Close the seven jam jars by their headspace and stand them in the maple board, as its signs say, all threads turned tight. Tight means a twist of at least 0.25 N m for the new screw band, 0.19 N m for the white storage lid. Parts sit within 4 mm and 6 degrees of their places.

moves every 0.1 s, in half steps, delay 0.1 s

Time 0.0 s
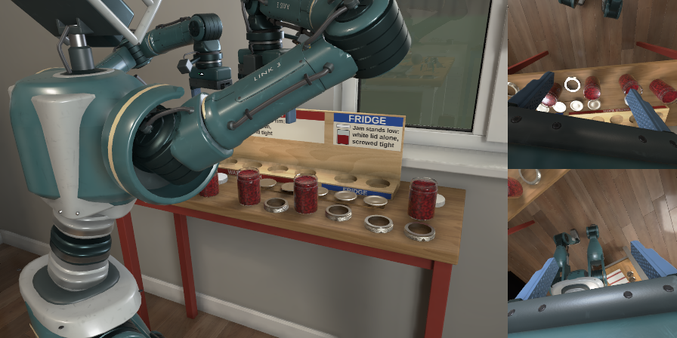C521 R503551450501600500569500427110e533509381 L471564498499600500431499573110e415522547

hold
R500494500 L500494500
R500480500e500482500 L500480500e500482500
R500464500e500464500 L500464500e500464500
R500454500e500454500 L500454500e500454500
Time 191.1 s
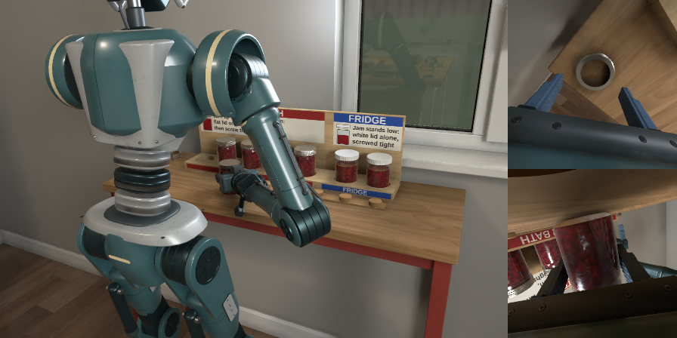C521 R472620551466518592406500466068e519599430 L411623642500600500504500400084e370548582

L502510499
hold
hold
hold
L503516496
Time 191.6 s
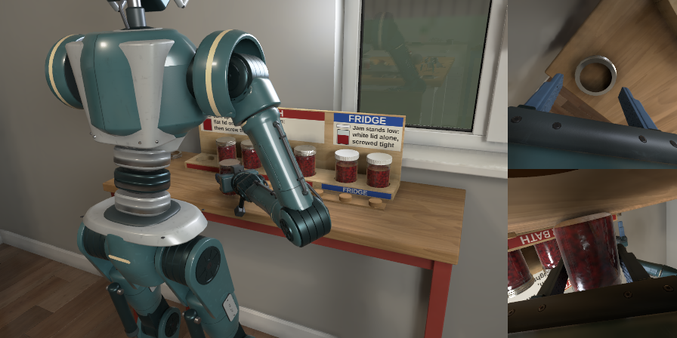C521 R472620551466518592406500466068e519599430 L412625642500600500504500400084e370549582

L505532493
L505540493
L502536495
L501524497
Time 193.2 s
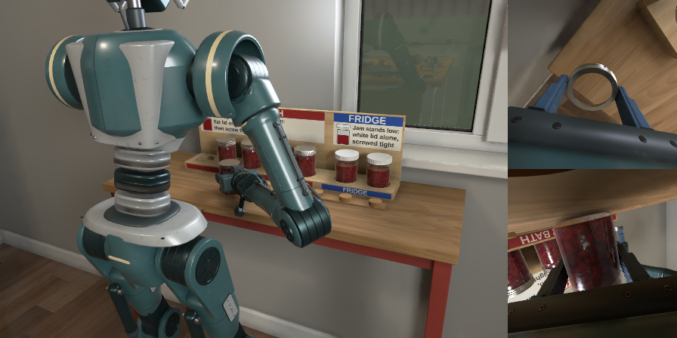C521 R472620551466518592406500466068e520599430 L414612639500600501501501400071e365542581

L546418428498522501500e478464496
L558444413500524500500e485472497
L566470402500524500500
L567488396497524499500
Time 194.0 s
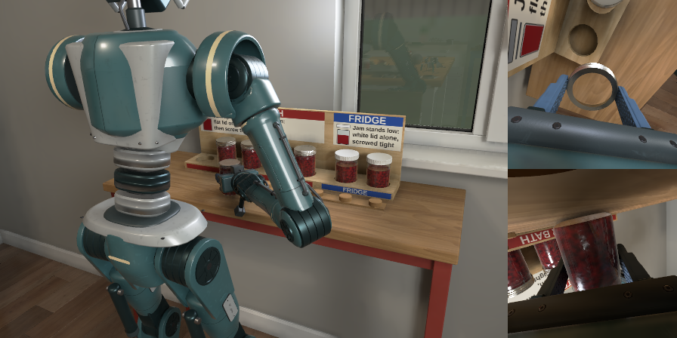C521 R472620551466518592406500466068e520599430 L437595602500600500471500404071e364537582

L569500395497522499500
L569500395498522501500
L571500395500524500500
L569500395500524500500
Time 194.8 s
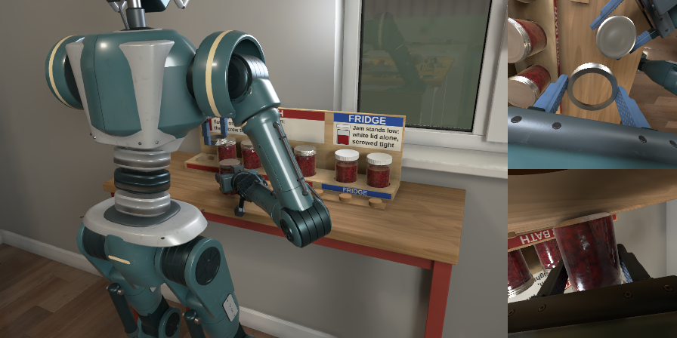C521 R472620551466518593406500466068e520599430 L467597557500600501440501420071e397540585

L528538458499512498500
L515528476500508500500
L509516486500504500500
hold
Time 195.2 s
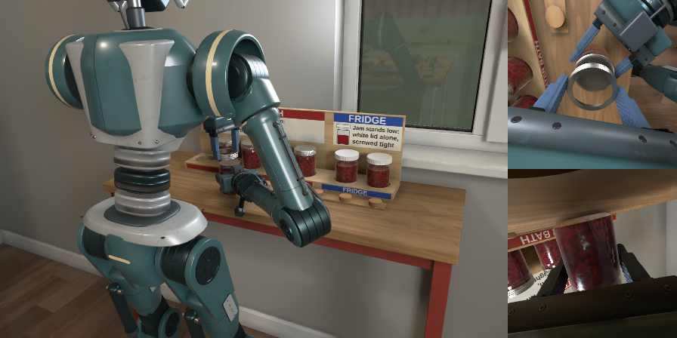C521 R472620551466518592406500466068e520599430 L474605546500600500432500427071e407545583

hold
hold
L500500500
hold
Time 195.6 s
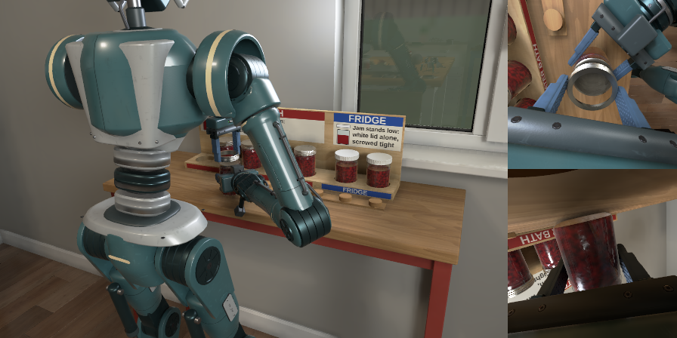C521 R472620551466518592406500466068e520599430 L474606546500600500432500427071e408546583

L502504499
L504506498
L504508495
L504508495
L503508496
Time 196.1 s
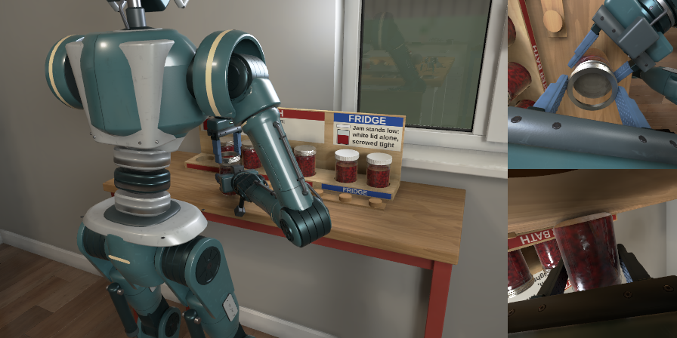C521 R472620551466518592406500466068e520599430 L475607545500600500432500427071e409546582

L502508499
L502508499
L500508500
L500508500
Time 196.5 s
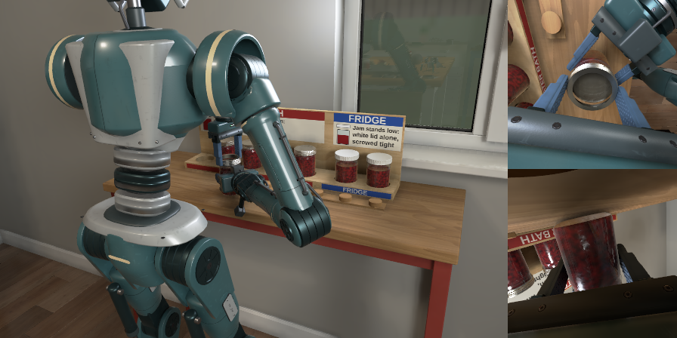C521 R472620551466518592406500466068e520599430 L476609545500600500432500427071e409548582

L500508500
L500508500
L499508498500504500500
R499498498500496500500 L499506498500526500500
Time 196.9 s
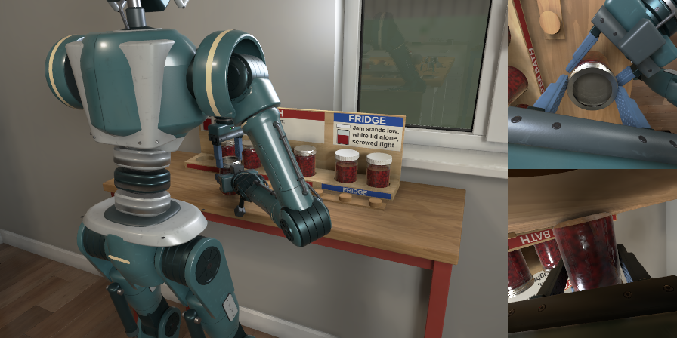C521 R472620551466518592406500466068e520599430 L476610545500600500432500427071e409548582

R500496500500494500500 L500504500500554500500
R500496500501492502500 L500502500500582500500e504484503
R497496499501490502500 L500502500503602501500
R497494499500488500500 L499502498502610499500
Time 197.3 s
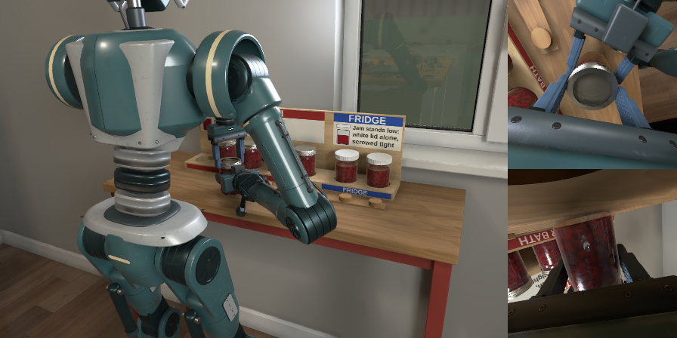C521 R472620551463518591407500462068e523598432 L476611545500600499410500457071e410547582

R497496499500488500500 L499504498500612500500e504480503
R498496501500488500500 L500504500500612500500
R498494501500490500500 L499502498500612500500
R497494499500490500500 L499502498500612500500
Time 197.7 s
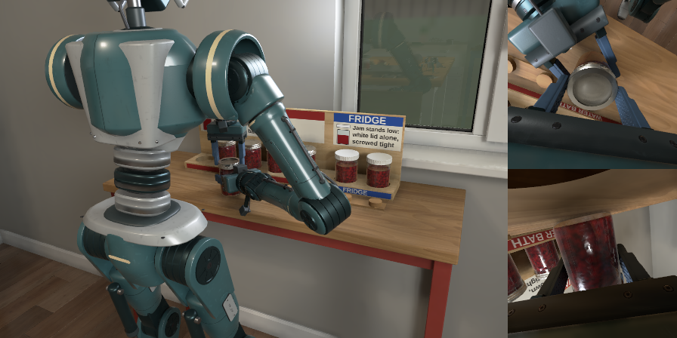C521 R472620550455518587411500454068e531595436 L476611545501600500407500538071e411543582

R497496499500488500500 L499504498501612502500e507484501
R500496500502488499500 L499504498501612502500
R500496500502490499500 L499504498500612500500
R497496499500490500500 L497504499500610500500e504486500
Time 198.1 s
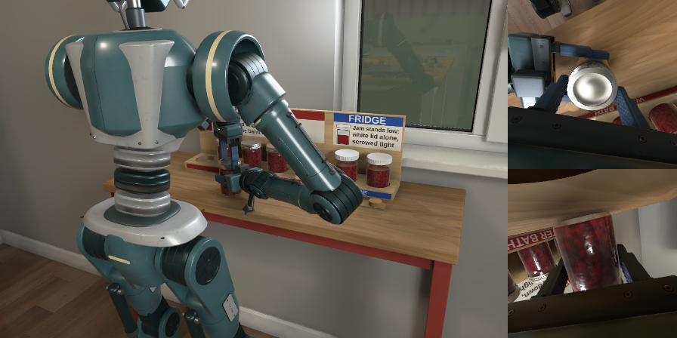C521 R471620550448517583415500447068e537592440 L476611545500600500466500594071e412540583

R497496499500488500500 L497504499500610500500
R500496500500488500500 L500504500502612499500
R499496498500490500500 L499504498502612499500e508486498
R499496498499490503500 L499504498502612499500
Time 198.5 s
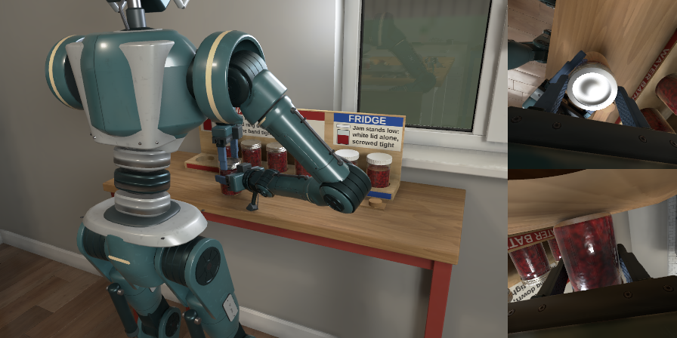C521 R471620550441517579420501440068e543588445 L475611545500600500547500588071e412537583

R499496498499488503500 L499504498502612499500
R500496500498488501500 L500506500502612499500
R500496500498490501500 L500504500502612499500e508486498
R499496498499490503500 L499504498502612499500
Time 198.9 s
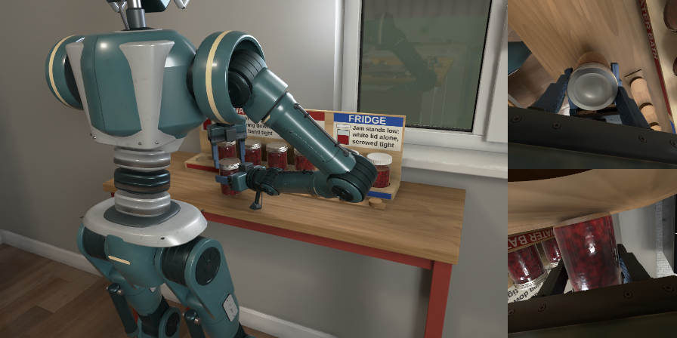C521 R471620550434518573426501433068e547585450 L475612545500600500597500524071e413535583

R499496498499488503500 L499504498502612499500
R497496499499488503500e508484519 L500504500500612500500
R498496501501490502500 L500504500500612500500
R499496498501490502500 L499504498499612498500
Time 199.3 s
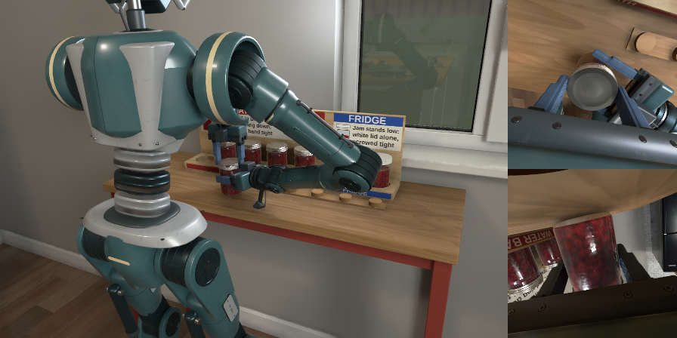C521 R471620549428518567431500427068e550582454 L475612545500600500583500444071e414532582

R499496498500488500500 L499504498499610498500e503496501
R499496498500490500500 L499504498499606498500
R499496498501490502500 L499504498500600500500
L499504498500574500500e504496498
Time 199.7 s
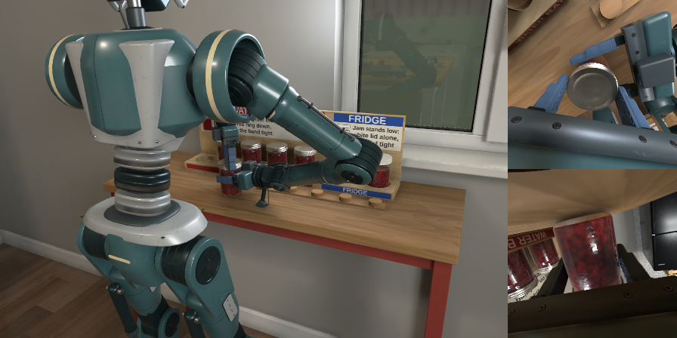C521 R470620549423518562437500422068e552579458 L475612545500600500515500401071e414531582

R500496500500496500500 L500504500500546500500
L499504498500528500500
R498494501500498500500 L499502498502518499500
L499504498
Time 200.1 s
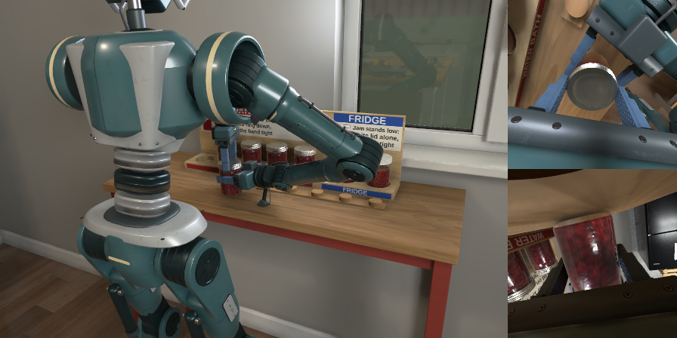C521 R470620549421518559440500420068e553578459 L475612545500600500474500404071e415530582

L499504498500504500500
hold
hold
R499498498500496500514 L501504497
hold
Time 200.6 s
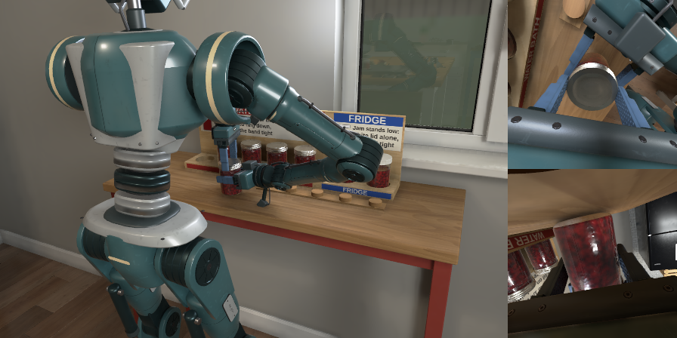C521 R470620549422518559440500420068e553579459 L475612545500600500472500404070e415530582

hold
hold
R502504499 L500490500
L500474500
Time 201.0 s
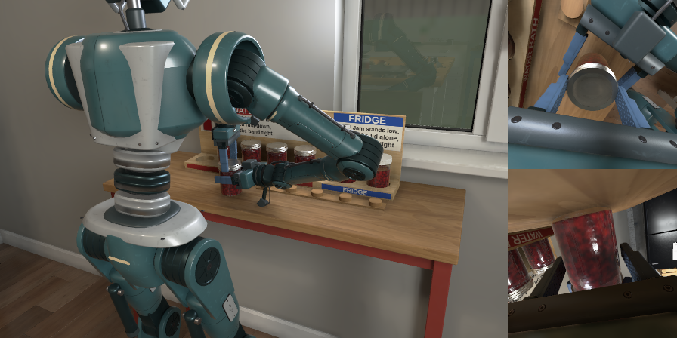C521 R470620549421518558441501419082e553578460 L475613545500600500471500404070e415530582

L501446502
L502412499e488446499
L499398503500490500500e484442499
R500500500 L495408512500468500500e477446499
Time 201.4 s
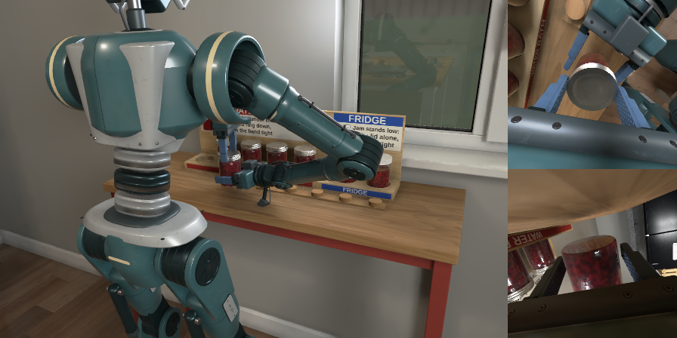C521 R470620549421518558441500419082e553578460 L475602545500600500471500404070e413524582

L489430522501442502500e473458501
L485446531499418503500e469466501
L483454536499402503500e462466502
L479460538499398503500e464474501
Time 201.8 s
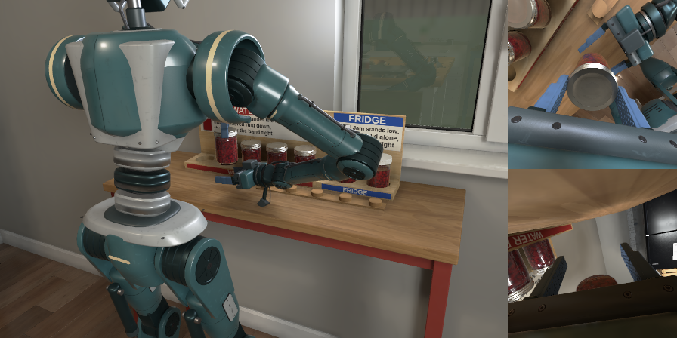C521 R470620549421518558441500419082e553578460 L473585550499600499521500402070e405513582

L480468543499398503500e462480502
L480480547496396502500e462482500
L479490550496396502500e460486501
L477494551496398502500e460492501
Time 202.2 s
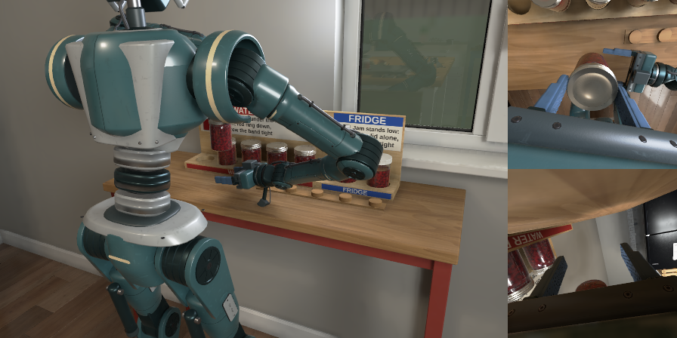C521 R470620549421518558441500419082e553578460 L469580559498600497578500438070e399510583

L477496551496398502500e460494501
L476496553498398501500e459494499
L478496552498400501500e461494498
L478498552496400500500e462494497
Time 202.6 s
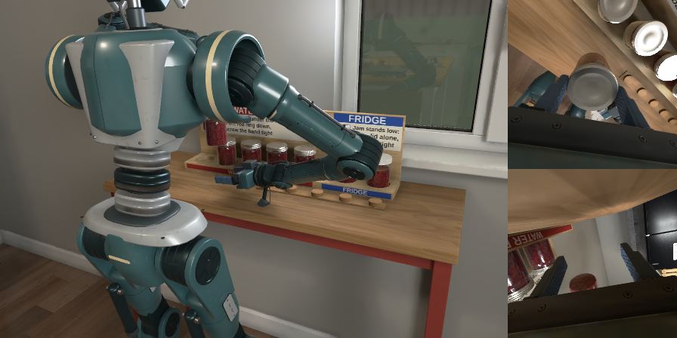C521 R470620549421518558441500419082e553578460 L464579570501600495599500510070e390509583

L478496552497400499500e464492496
L478496552497400499500e466492495
L478498552497400499500e468494494
L478498552497400499500e471492493
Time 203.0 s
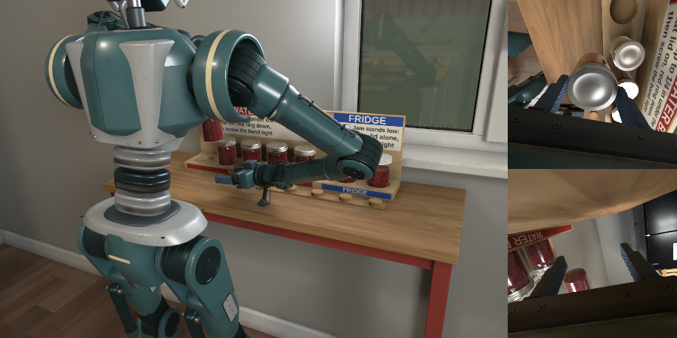C521 R470620549421518558441500419082e553578460 L459580582506600495565500576070e382508582

L478496552498402496500e474492493
L478496552499402498500e476488493
L478496552499402498500e486490494
L478496552501402497500e486492494
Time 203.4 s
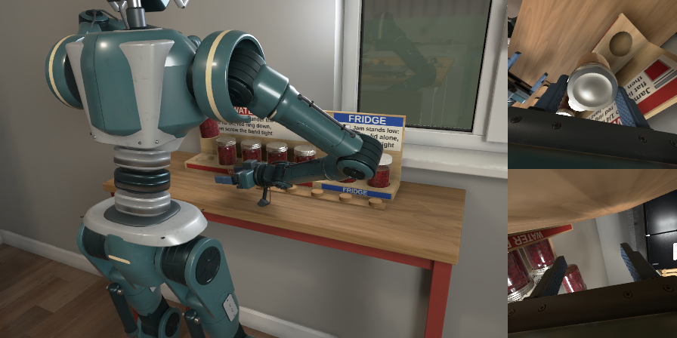C521 R470620549421518558441500419082e553578460 L454580594509600500496500600070e377506581

L478496552501402497500e490490494
L477498551501406497500e497488495
L480506543502420499500e498502501
L485520531502442499500e498522508
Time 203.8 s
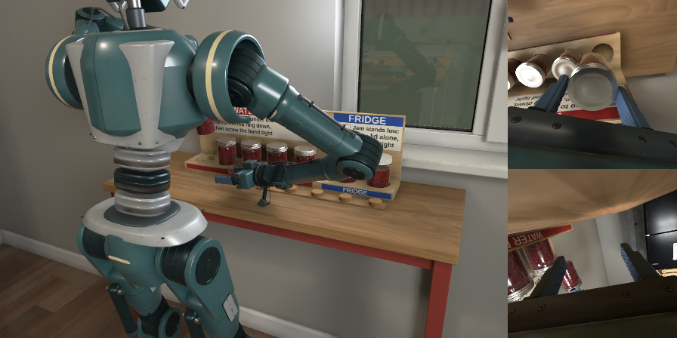C521 R470620549421518558441500419082e553578460 L449580605508599508430500572070e375504580

L490550519500464500500e504532512
L496578509500484500500
L500586500500496500500e508550516
L499570498e505550513
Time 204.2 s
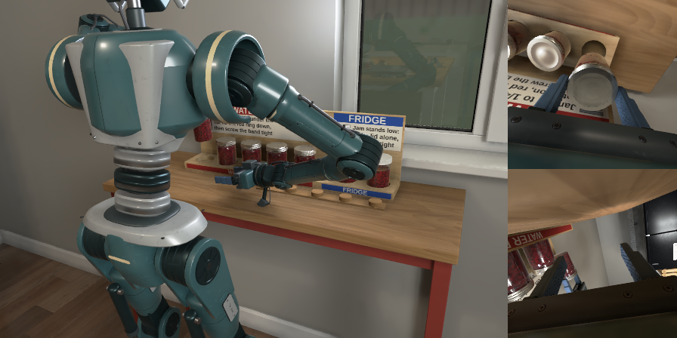C521 R470620549421518558441500419082e553578460 L447591610505599511412500548070e376510582

L499546498e504530507
L500524500e504512503
L500510500
L502502499
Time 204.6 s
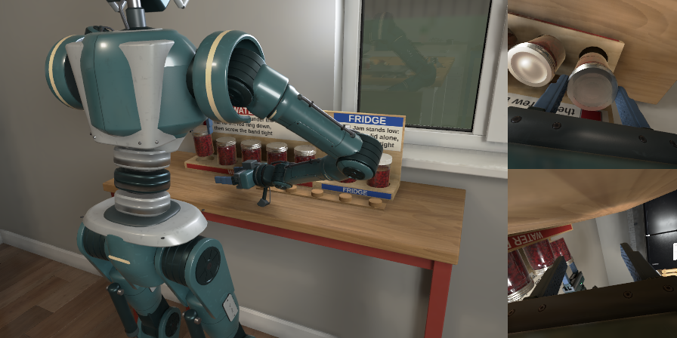C521 R470620549421518558441500419082e553578460 L447603610505599511412500548070e377518584

hold
L499496498500498500500
hold
L500496500
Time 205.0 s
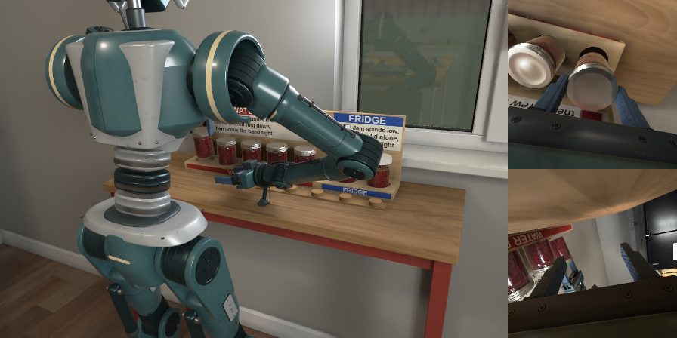C521 R470620549421518558441500419082e553578460 L447603610505599511412500547070e377518584

hold
hold
R501502497
hold
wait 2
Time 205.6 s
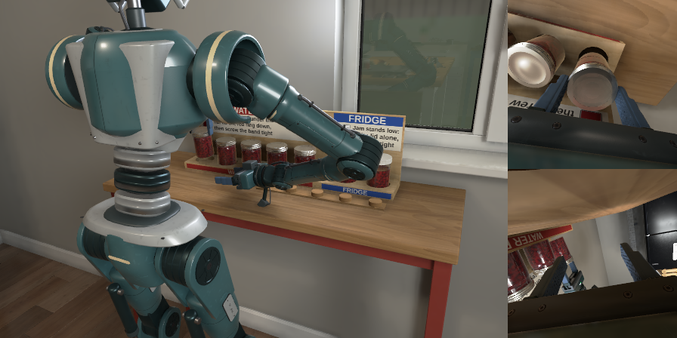C521 R470620549421518558441500419082e553578460 L447603610505599511412500547070e377518584

L499498498
L499504498
L498508496
L499506498
L499504498
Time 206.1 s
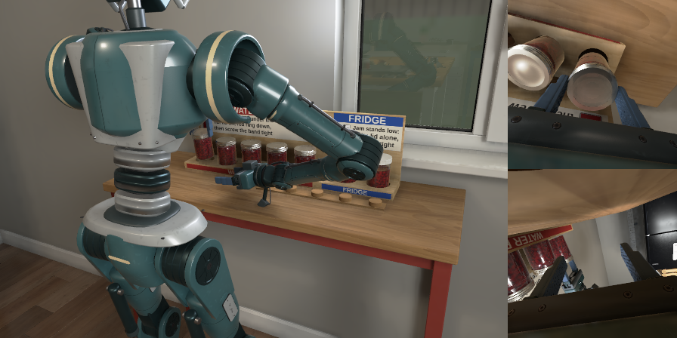C521 R470620549421518558441500419082e553578460 L447605609505599511412500547070e377519584

L499504498
L500502496
L499500494
L497500495
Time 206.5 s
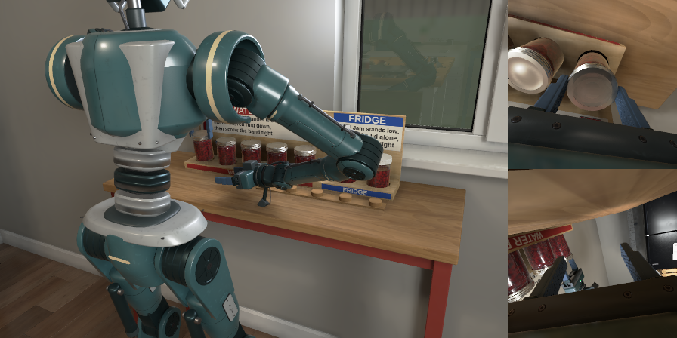C521 R470620549421518558441500419082e553578460 L447606609505599511412500547070e377520584

L497500499498500501500
L501502502494500501500
L502502504493500504500
L503504505493500504500
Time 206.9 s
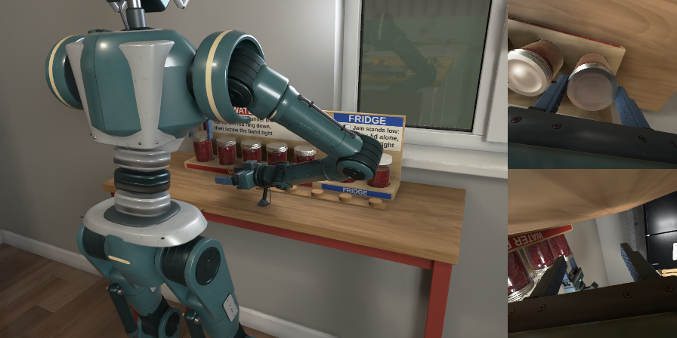C521 R470620549421518558441500419082e553578460 L446607609504600507412500547070e378520584

L503502505493500504500
L503504505493500504500
L505504504495500503500
L505504504496500502500
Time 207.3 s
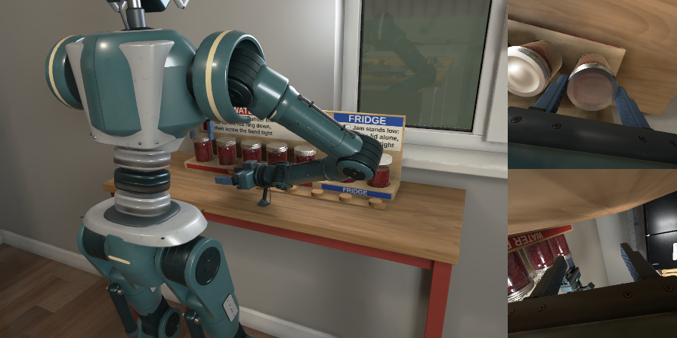C521 R470620549421518558441500419082e553578460 L447609610501600502412500547070e382523585

L503504505498500501500
L501508502498500501511
L500504500
hold
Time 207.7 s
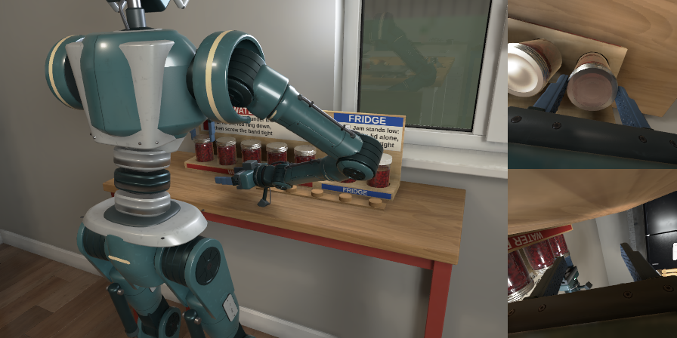C521 R470620549421518558441500419082e553578460 L448610611500600500412500547080e383524586

hold
hold
hold
R499488489 L499488498
R497474477 L495472496
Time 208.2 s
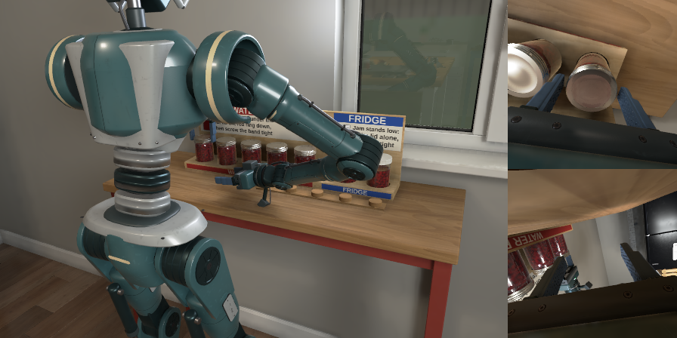C521 R470620549421518558441500419082e553578460 L448610611500600500412500547081e383524586

R495456453 L487446489e476466493
R495438435 L476426481e462456488
R494428424 L464418471e446458483
R492428425 L456422464e439460478
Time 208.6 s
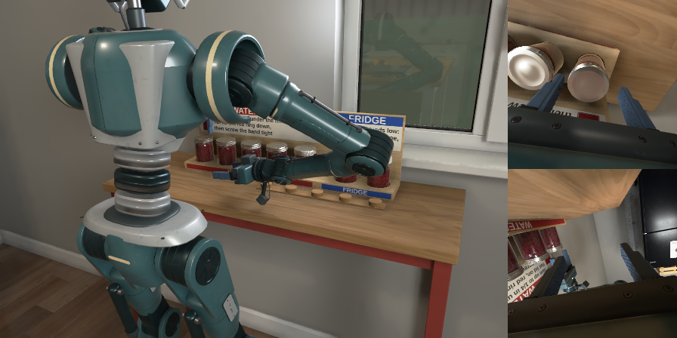C521 R470611539421518558441500419082e557572452 L445600609500600501412500547081e378518584

R493442440 L449444459
R496458459 L446468458
R498474474 L454488464
R497484486 L463498472
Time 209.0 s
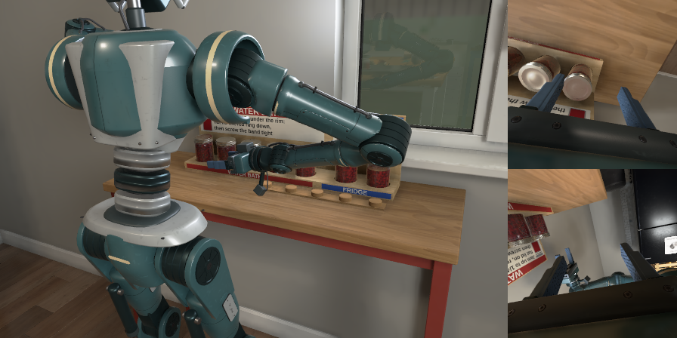C521 R469598526421518559440500420082e561563441 L434587600501600501411500547081e364512579

L477500483
R500498500 L487502489
hold
R500500500 L497500499
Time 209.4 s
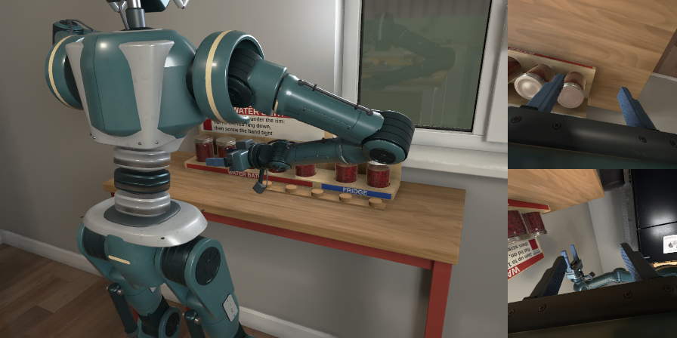C521 R468596524421518558441500420082e561561440 L428587596500600500411500547081e357513577

hold
hold
hold
hold
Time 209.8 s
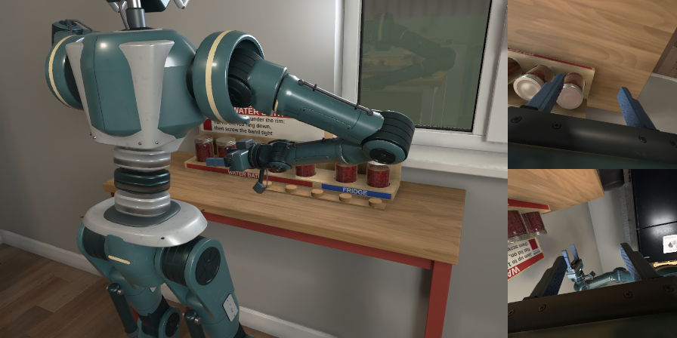C521 R468596524421518558441500419082e561561440 L428587596500600500411500547081e357513576

hold
hold
hold
hold
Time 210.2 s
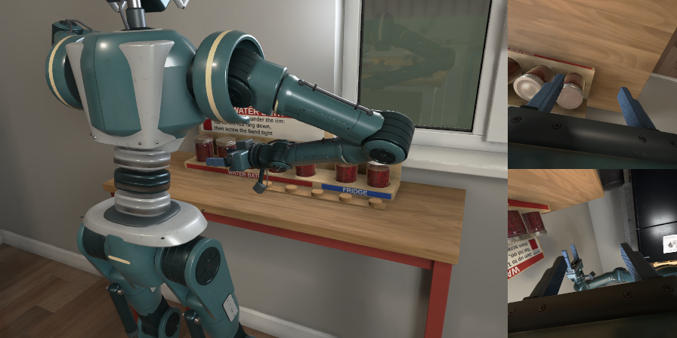C521 R468596524421518558441500419082e561561440 L428587596500600500411500547081e357513576

done
